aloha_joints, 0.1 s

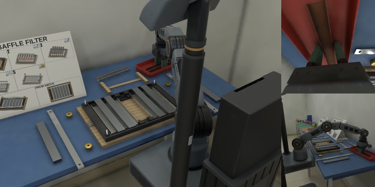R joints 29 52 54 0 74 57, 588 -288 7, -1 1 -100, -100 -8 1, 38. Torso joints 394. Base. Camera -498 637 766, 67 -49 -56, -58 -81 1
[0.500, 0.916, 0.939, 0.002, 1.295, 0.992, 0.40, 0.394, 0.000, 0.000, 0.000]

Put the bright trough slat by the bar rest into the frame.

[0.500, 0.903, 0.915, 0.002, 1.331, 0.992, 0.40, 0.394, 0.000, 0.000, 0.000]
